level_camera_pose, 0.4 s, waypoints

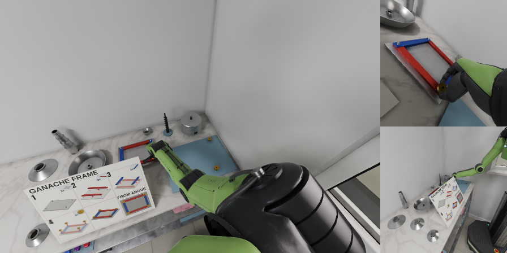R -220 795 470, 0 100 0, -60 0 80, 10, tips 10 29 124, 20 65 126, 7 44 70, -10 41 63. Base. Head -38 48. Camera 836, 0 74 67, 100 0 0
R445699367500600500440500580010t500500500i500500500m500500500r500500500 B500500500 E500500

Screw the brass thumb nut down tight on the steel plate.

R445699367500600500440500580011t507497500i494503500
